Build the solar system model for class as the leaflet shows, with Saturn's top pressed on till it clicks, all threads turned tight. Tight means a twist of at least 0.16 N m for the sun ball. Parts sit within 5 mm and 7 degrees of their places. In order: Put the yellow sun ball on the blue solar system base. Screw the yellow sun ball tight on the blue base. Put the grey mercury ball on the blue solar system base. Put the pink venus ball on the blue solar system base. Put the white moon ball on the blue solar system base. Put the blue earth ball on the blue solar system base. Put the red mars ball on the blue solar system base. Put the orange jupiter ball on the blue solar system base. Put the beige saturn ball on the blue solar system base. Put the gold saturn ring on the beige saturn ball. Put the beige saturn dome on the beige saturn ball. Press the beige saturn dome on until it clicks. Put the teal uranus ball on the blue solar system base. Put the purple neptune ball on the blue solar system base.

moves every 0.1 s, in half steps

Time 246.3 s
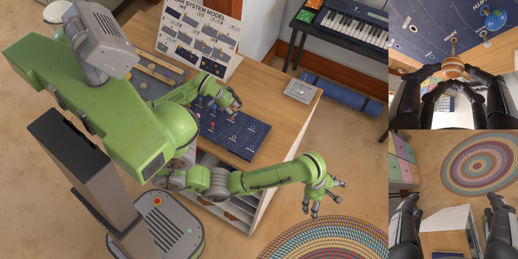C558 R603799364542591497432529433126t518426647i518574647m482574647r482426647e512783370 L537824478554582518468500595037t518526646i518472646m482496646r482505646e433796445

L494502500
hold
hold
hold
L498502499
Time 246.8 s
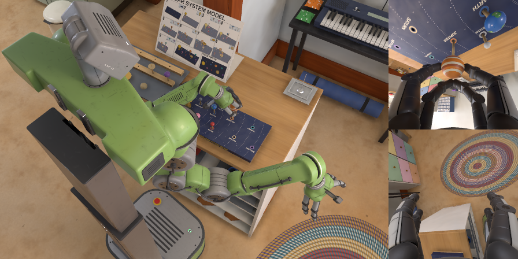C558 R603799364542591497432529433126t518426647i518574647m482574647r482426647e512783370 L537824478554582518468500595037t518526646i518472646m482496646r482505646e433796445

L498506499
L497508500
L497508500
L497510500
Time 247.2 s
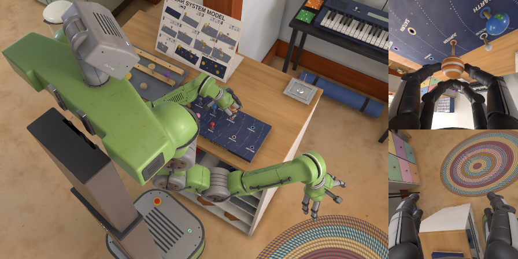C558 R603799364542591497432529433126t518426647i518574647m482574647r482426647e512783370 L537826478554582518468500595037t518526646i518472646m482496646r482505646e432796445

L497510500
L497508500
L496506499
L497504500
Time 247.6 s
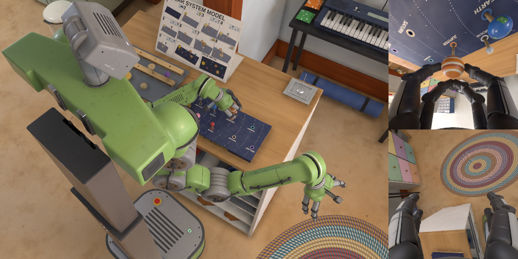C558 R603799364542591497432529433126t518426647i518574647m482574647r482426647e512783370 L537828478554582518468500595037t518526646i518472646m482496646r482505646e432796444

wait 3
Lt500488497i500518495m500517492r500483492
Lt500501500i500501500m500501500r500499500
Li500499500m500499500r500501500
Lt500501500i500499500m500499500r500501500
Lt500501500i500498500m500499499r500501499
Lt500502500i500498500m500498499r500502499
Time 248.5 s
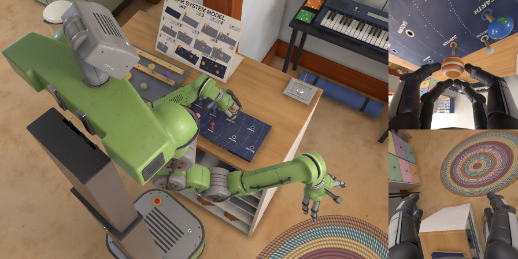C558 R603799364542591497432529433126t518426647i518574647m482574647r482426647e512783370 L537828478554582518468500595043t518528647i518469647m482493647r482508646e432797445

Lt500509500i500492500m500488500r500512500
Lt500513500i500487500m500477500r500524500
Lt500510500i500490500m500474501r500525501
Lt500504500i500496500m500481500r500518500
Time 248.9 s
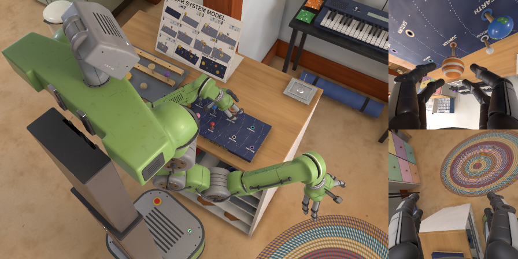C558 R603799364542591497432529433126t518426647i518574647m482574647r482426647e512783370 L537828478554582518468500595066t518540647i518458647m482471647r482530647e432797445

Lt500499500i500501500
Lt500497500i500503500r500504500
Lt500496500i500504500
Li500504500m500499500
hold
Li500502500
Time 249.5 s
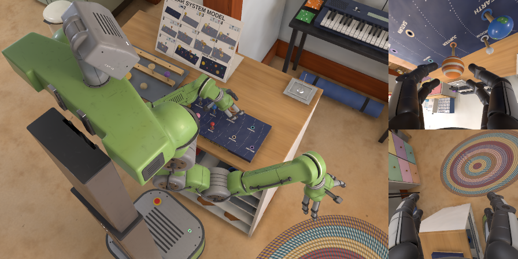C558 R603799364542591497432529433126t518426647i518574647m482574647r482426647e512783370 L537828478554582518468500595057t518536647i518463647m482464647r482536647e432797445

L496492499
L491482498
L486468498
L479452500500498500500
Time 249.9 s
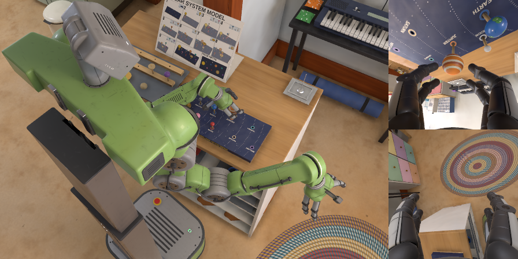C558 R603799364542591497432529433126t518426647i518574647m482574647r482426647e512783370 L536825478554582518468500595057t518536647i518464647m482464647r482536647e432796444

L461446515500494500500
L441450536500488500500
L422462552499482502500
L414470561499480502500
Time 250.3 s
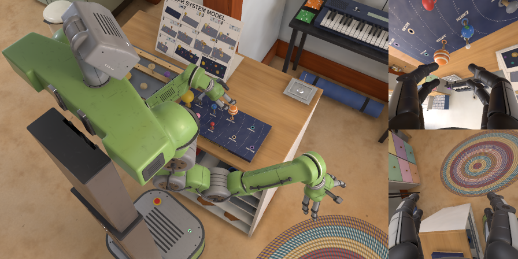C558 R603799364542591497432529433126t518426647i518574647m482574647r482426647e512783370 L527816483553582521463500593056t518536647i518464647m482464647r482536647e427796444

L412478564500478503500
L409484564500476503500
L409488564500474503500
L409490564500472503500
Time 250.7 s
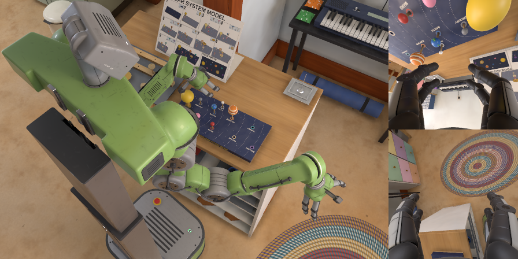C558 R603799364542591497432529433126t518426647i518574647m482574647r482426647e512783370 L507812497548583529447500585056t518536647i518464647m482464647r482536647e419797443

L409494564497472503500
L408496566499472502500
L408498566500470503500
L408502566500470503500
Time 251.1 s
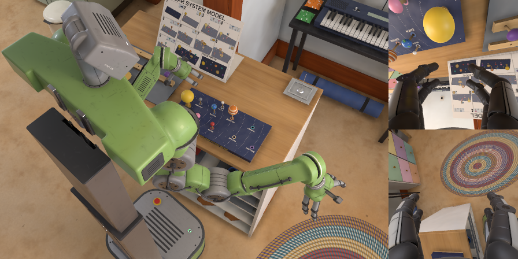C558 R603799364542591497432529433126t518426647i518574647m482574647r482426647e512783370 L488811511540584537431501573056t518536647i518464647m482464647r482536647e415797442

L409504564500470503500
L407508563499468502500
L406512562499468502500
L407516560499468502500
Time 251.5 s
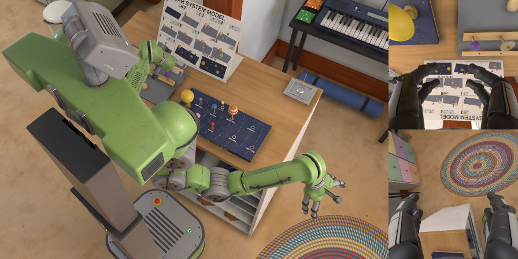C558 R603799364542591497432529433126t518426647i518574647m482574647r482426647e512783370 L469812524531584544417501556056t518536647i518464647m482464647r482536647e412797441

L406520559499470504500
L407524558500470503500
L409530552500472503500
L416536544499474502500
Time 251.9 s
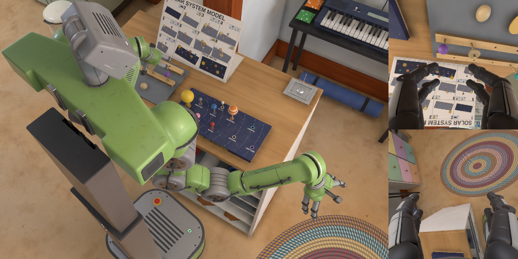C558 R603799364542591497432529433126t518426647i518574647m482574647r482426647e512783370 L451817536521585548408501539056t518536647i518464647m482464647r482536647e412798442

L432536537500478500500
L457536526502484501500
L479528516
L491516508
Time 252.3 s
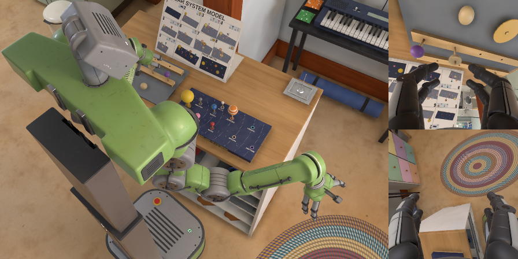C558 R603799364542591497432529433126t518426647i518574647m482574647r482426647e512783370 L441824542515585550404500528056t518536647i518464647m482464647r482536647e411798442

hold
L497500500
hold
L497500500
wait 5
L500500497
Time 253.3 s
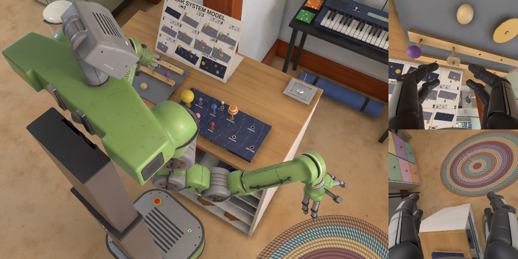C558 R603799364542591497432529433126t518426647i518574647m482574647r482426647e512783370 L440825543515585550404500528056t518536647i518464647m482464647r482536647e411799442

hold
hold
hold
L501516508t500495500i500505500m500505500r500495500
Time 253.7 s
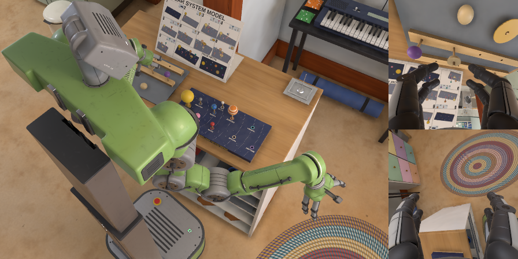C558 R603799364542591497432529433126t518426647i518574647m482574647r482426647e512783370 L441825542515585550404500528056t518536647i518464647m482464647r482536647e411799442

L503532518
L503536521t500499500i500502500m500502500r500498500
L501528517t500493499i500510498m500510498r500490498
L502518510t500499500i500502500m500501500r500499500
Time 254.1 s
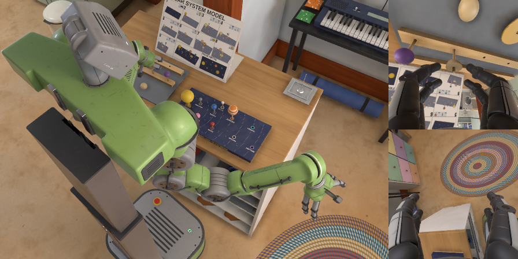C558 R603799365542591497432529433126t518426647i518574647m482574647r482426647e512783370 L442832547515585550404500528043t518530646i518471646m482471646r482529646e412799444

L500510506
hold
hold
hold
hold
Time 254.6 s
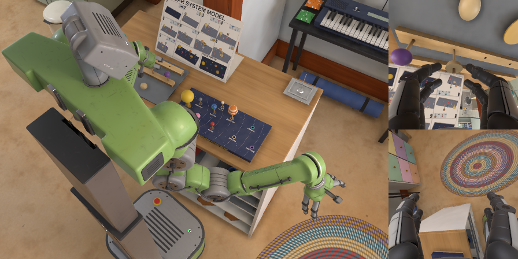C558 R603799364542591497432529433126t518426647i518574647m482574647r482426647e512783370 L442833547515585550404500528045t518531647i518470647m482469647r482531647e412799444

Lt500495500i500505500m500505500r500495500
hold
Lt500495500i500505500m500505500r500495500
Lt500495500i500505500m500505500r500495500
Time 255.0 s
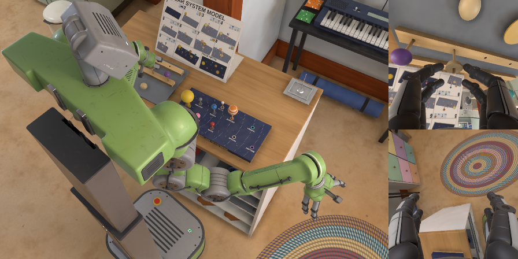C558 R603799364542591497432529433126t518426647i518574647m482574647r482426647e512783370 L442833547515585550404500528035t518526647i518475647m482474647r482526647e412799444

Lt500495500i500505500m500505500r500495500
Lt500495500i500505500m500505500r500495500
Lt500498500i500502500m500505500r500495500
Lt500500499i500501500m500505500r500495500
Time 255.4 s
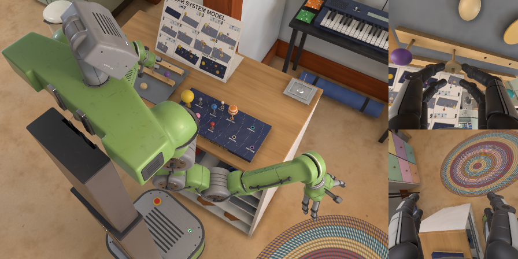C558 R603799364542591497432529433126t518426647i518574647m482574647r482426647e512783370 L442833547515585550404500528029t518522647i518477647m482480647r482520647e412799444

Lm500505500r500495500
Lm500505500r500495500
Lm500505500r500495500
Lt500501500m500505500r500495500
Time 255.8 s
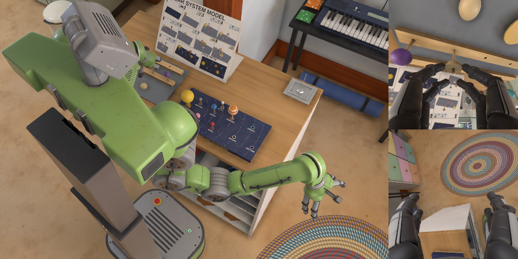C558 R603799364542591497432529433126t518426647i518574647m482574647r482426647e512783370 L442833547515585550404500528030t518523646i518477647m482486647r482514647e412799444

Lm500505500r500495500
Lm500506500r500495500
Lm500506500r500494500
Lm500506500r500494500
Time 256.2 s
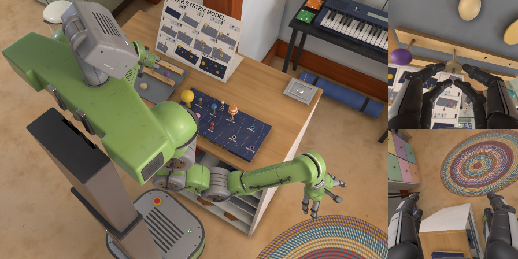C558 R603799364542591497432529433126t518426647i518574647m482574647r482426647e512783370 L442833547515585550404500528031t518524646i518477647m482492647r482508647e412799444

Li500503499m500502499r500499499
Lt500491498i500516495m500512494r500488494
Lt500482494i500527489m500524486r500477486
Lt500476491i500533484m500530481r500470481
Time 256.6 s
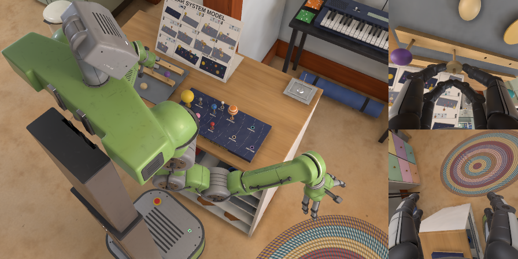C558 R603799364542591497432529433126t518426647i518574647m482574647r482426647e512783370 L442833547515585550404500528026t518523646i518481646m482495646r482506645e412799444

Lt500477490
hold
hold
L498490499t500478491
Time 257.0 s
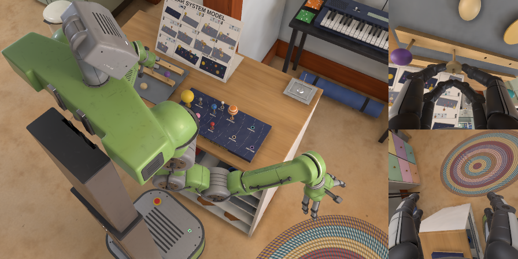C558 R603799364542591497432529433126t518426647i518574647m482574647r482426647e512783370 L442833547515585550404500528025t518522646i518481646m482496645r482505645e412799444

L498482499
L498478499
L498478499
L500472500
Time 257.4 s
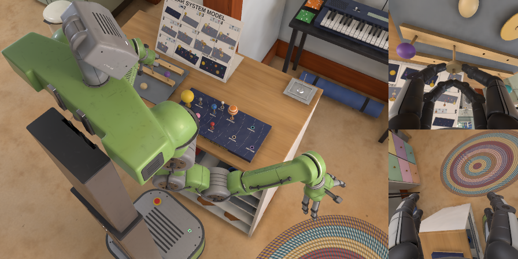C558 R603799364542591497432529433126t518426647i518574647m482574647r482426647e512783370 L442828547515585550404500528025t518522646i518481646m482496645r482505645e412799445

L503466500
L518454497500504500500
L536442494500510500500
L554434485498514499500
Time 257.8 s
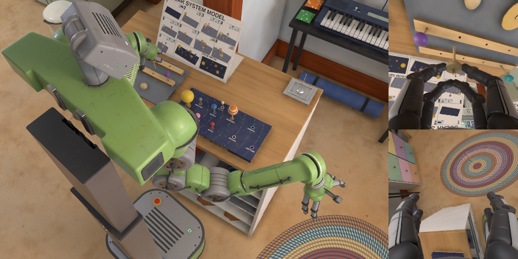C558 R603799364542591497432529433126t518426647i518574647m482574647r482426647e512783370 L448818546517585550405500532025t518522646i518481646m482496645r482505645e413797448

L569432474498518499500
L579436462500522500500
L583444452500526500500
L582454441500526500500
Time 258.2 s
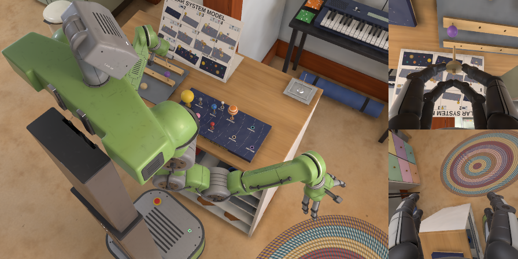C558 R603799364542591497432529433126t518426647i518574647m482574647r482426647e512783370 L465806538524585547412500547025t518522646i518481646m482496645r482505645e417795452

L581464435498528499500
L581472429498528499500
L579480425498528499500
L576488423498530499500
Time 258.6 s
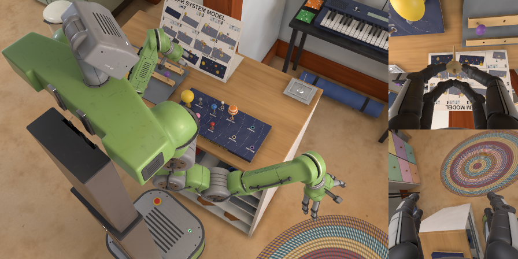C558 R603799364542591497432529433126t518426647i518574647m482574647r482426647e512783370 L482801523533585541422500563025t518522646i518481646m482496645r482505645e421793451

L576494420498530499500
L572500417498530499500
L571504416498530499500
L568508416498530499500
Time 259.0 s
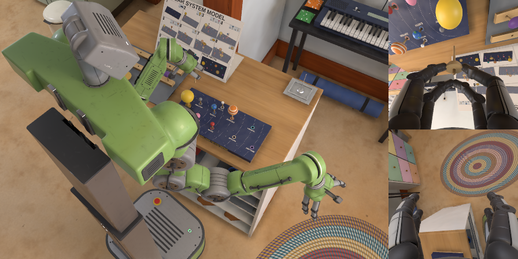C558 R603799364542591497432529433126t518426647i518574647m482574647r482426647e512783370 L498801505540585533437500578025t518522646i518481646m482496645r482505645e423793448

L568512416500530500500
L567516415500528497500
L567518415500528497500
L565522414498528499500
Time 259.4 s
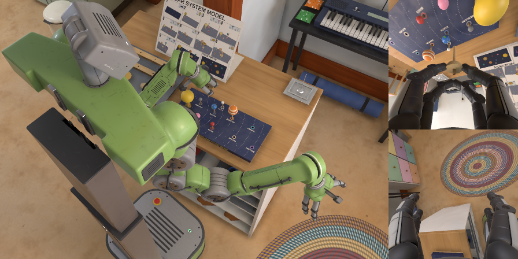C558 R603799364542591497432529433126t518426647i518574647m482574647r482426647e512783370 L513804488546585525454499589025t518522646i518481646m482496645r482505645e425794445

L565524414498528499500
L562528414498526499500
L561532415498526499500
L560536417498524499500
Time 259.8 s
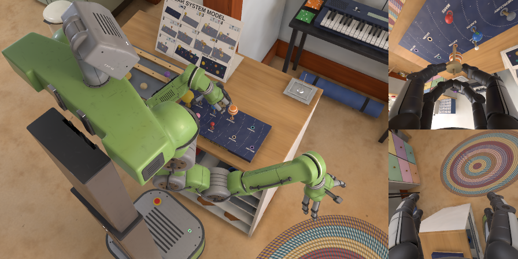C558 R603799364542591497432529433126t518426647i518574647m482574647r482426647e512783370 L526811469549586515471500596025t518522646i518481646m482496645r482505645e430794443

L560540417498524499500
L556544424500520497500
L549548436500516497500
L535546459500512497500
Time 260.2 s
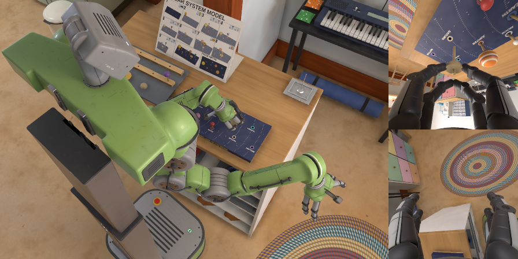C558 R603799364542591497432529433126t518426647i518574647m482574647r482426647e512783370 L538820454551586509484499599025t518522646i518481646m482496645r482505645e434795441

L521540481
L508526496498502499500
L500510500
L499502502
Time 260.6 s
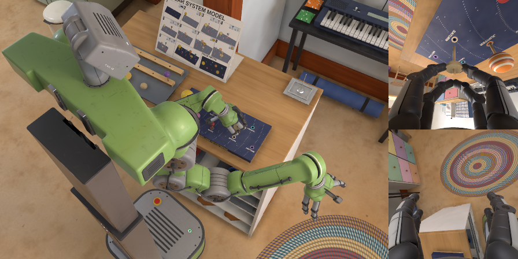C558 R603799364542591497432529433126t518426647i518574647m482574647r482426647e512783370 L540825453552585507486500599025t518522646i518481646m482496645r482505645e435795440

hold
hold
hold
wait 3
L494498500
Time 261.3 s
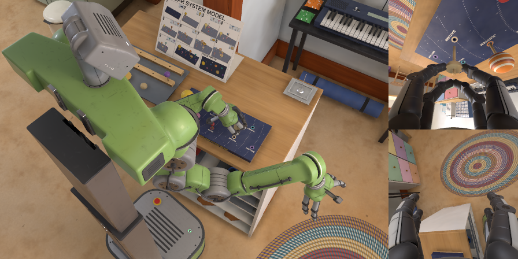C558 R603799364542591497432529433126t518426647i518574647m482574647r482426647e512783370 L541825453552585507486500599025t518522646i518481646m482496645r482505645e435795440

hold
L497498500
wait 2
L486502498
L477506496
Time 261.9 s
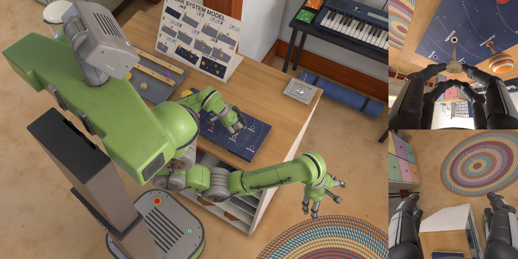C558 R603799364542591497432529433126t518426647i518574647m482574647r482426647e512783370 L540825453552585507486500599025t518522646i518481646m482496645r482505645e434796440

L478508495
L487506497
L496506499
L499504502
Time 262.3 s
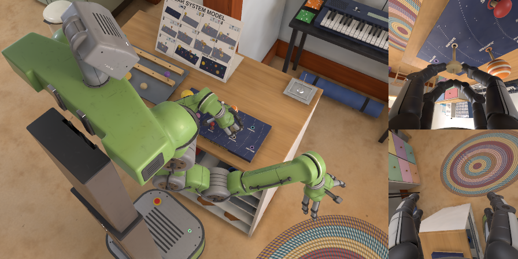C558 R603799364542591497432529433126t518426647i518574647m482574647r482426647e512783370 L537827452552585507486500599025t518522646i518481646m482496645r482505645e431796440

L502502501
hold
L497500500
hold
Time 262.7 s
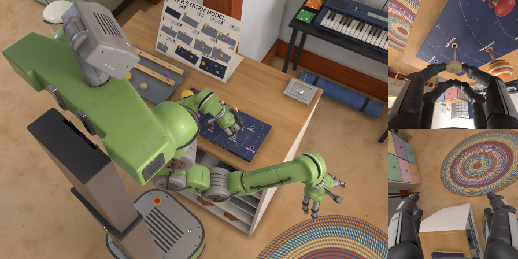C558 R603799364542591497432529433126t518426647i518574647m482574647r482426647e512783370 L538827453552585507486500599025t518522646i518481646m482496645r482505645e432796440

hold
hold
L498500499
L500504500
hold
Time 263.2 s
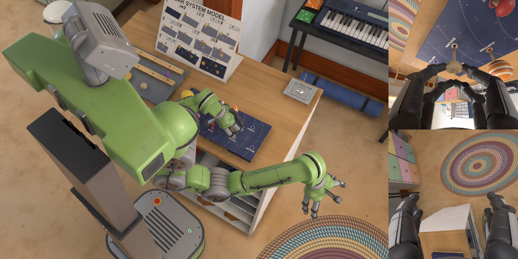C558 R603799364542591497432529433126t518426647i518574647m482574647r482426647e512783370 L538828452552585507486500599025t518522646i518481646m482496645r482505645e432796440

L499504502
L499502502
L500502500
L500500500
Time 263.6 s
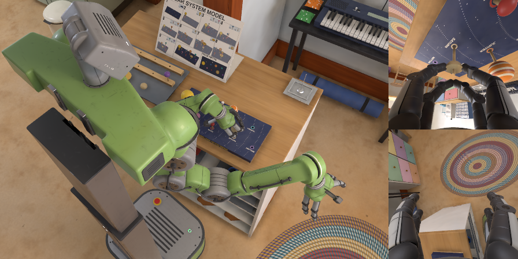C558 R603799364542591497432529433126t518426647i518574647m482574647r482426647e512783370 L538829453552585507486500599025t518522646i518481646m482496645r482505645e432797440

L497502500
L496502499
L496502499
L496500499
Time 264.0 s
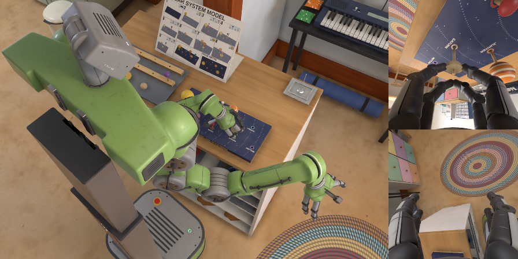C558 R603799364542591497432529433126t518426647i518574647m482574647r482426647e512783370 L538829453552585507486500599025t518522646i518481646m482496645r482505645e432797440

hold
hold
hold
L497502500
L497504500
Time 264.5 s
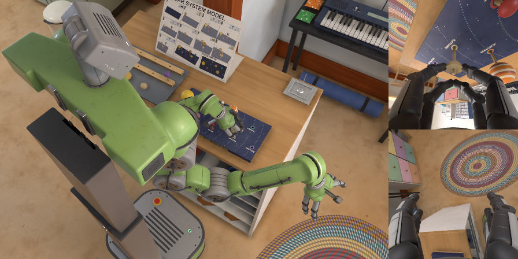C558 R603799364542591497432529433126t518426647i518574647m482574647r482426647e512783370 L538830453552585507486500599025t518522646i518481646m482496645r482505645e431797440

L497508500
L497508500
L497510500
L497510500
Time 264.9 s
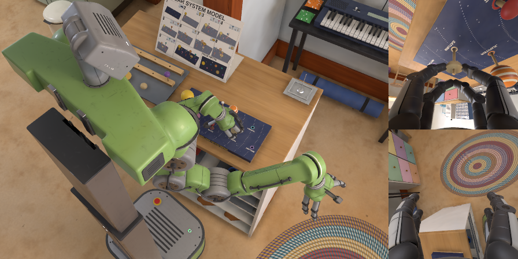C558 R603799364542591497432529433126t518426647i518574647m482574647r482426647e512783370 L538832453552585507486500599025t518522646i518481646m482496645r482505645e431797440

L497510500
L497506500
L496504499
hold
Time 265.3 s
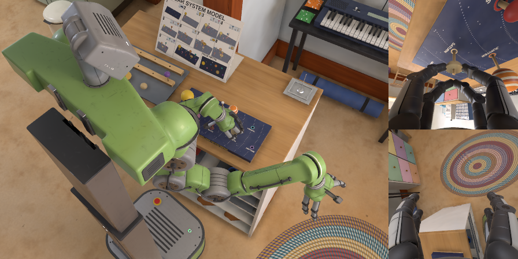C558 R603799364542591497432529433126t518426647i518574647m482574647r482426647e512783370 L538833453552585507486500599025t518522646i518481646m482496645r482505645e431797440

Lt500477490i500531485
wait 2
Lt500488496i500517494m500515492r500484492
Lt500501500i500501500m500501500r500499500
Li500499500m500499500r500501500
Lt500501500i500499500m500499500r500501500
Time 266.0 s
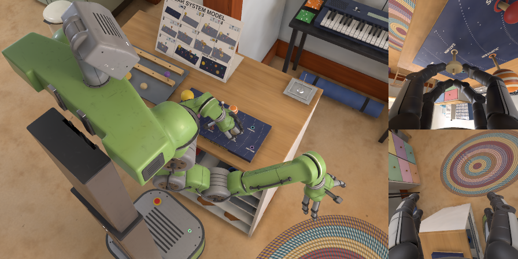C558 R603799364542591497432529433126t518426647i518574647m482574647r482426647e512783370 L538833453552585507486500599029t518524646i518479647m482494646r482507646e430797440

Lt500501499i500499499m500499499r500502499
Lt500502500i500498500m500498500
Lt500509500i500492500m500487500r500513500
Lt500515501i500486500m500476501r500524501
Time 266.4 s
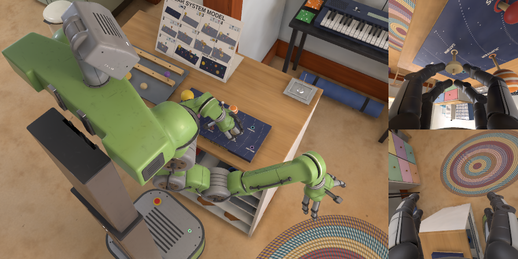C558 R603799364542591497432529433126t518426647i518574647m482574647r482426647e512783370 L538833453552585507486500599032t518525646i518477646m482492646r482509645e430797440

Lt500518501i500483500m500471501r500528501
Lt500518501i500482500m500473501r500526501
Lt500510500i500489500m500483500r500516500
Lt500503500i500495500
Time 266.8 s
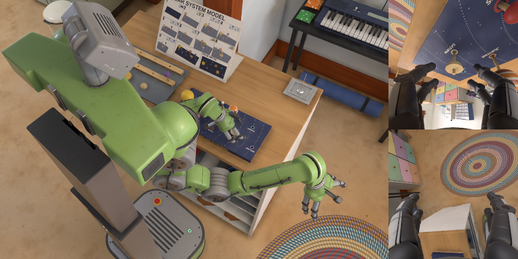C558 R603799364542591497432529433126t518426647i518574647m482574647r482426647e512783370 L538833453552585507486500599075t518548647i518457647m482459647r482541647e430797440

Lt500498500
Lt500496500
Lr500501500
hold
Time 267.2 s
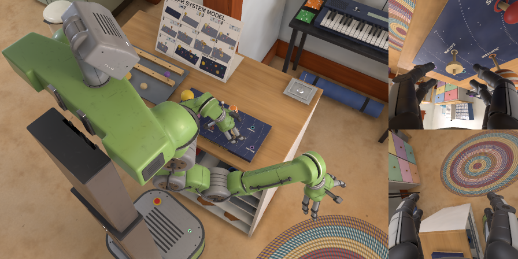C558 R603799364542591497432529433126t518426647i518574647m482574647r482426647e512783370 L538833453552585507486500599073t518545647i518456647m482456647r482543647e430797440

hold
hold
L497498500
hold
